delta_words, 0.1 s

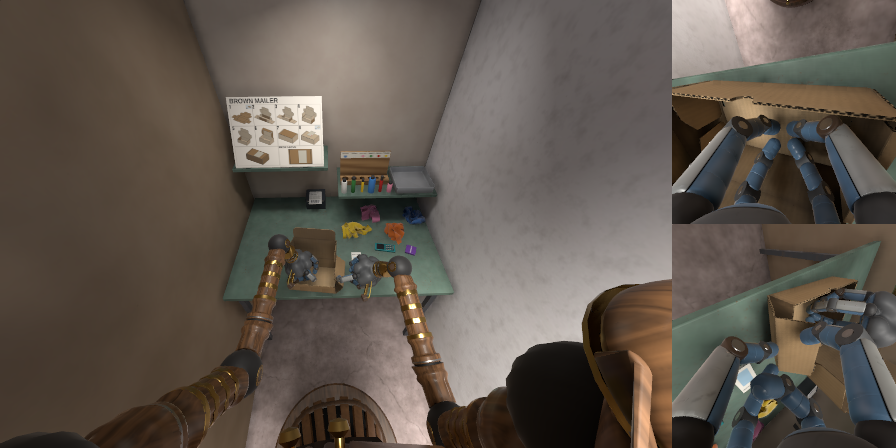R 51 869 509, -58 73 36, -33 -62 71, 0, tips 0 -25 179, 48 -5 177, 0 -26 114, -25 0 179. L -121 948 542, 34 94 8, -73 32 -60, 20, tips 0 19 177, 21 0 179, 0 -21 179, -21 0 179. Base. Head -8 47. Camera 974, 0 74 68, 100 0 0

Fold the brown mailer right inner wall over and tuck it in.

R left 25 down 7 away 7 tipnear 3 ccw 3t500500500i505512503m500500500r500500500 L right 2 down 13 near 4 tipright 1 open 25t500524509i500500500m500500500r501500500 B500500500
